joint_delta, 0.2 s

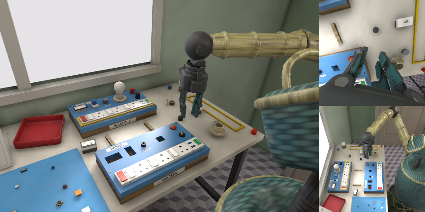R joints 140 32 78 114 -46 -88 90, 505 -4 96, 0 0 -100, -23 -97 0, 33. Torso joints 223. Camera -81 334 509, 80 -30 -52, -32 -94 5

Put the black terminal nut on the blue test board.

R436502528470448474279500
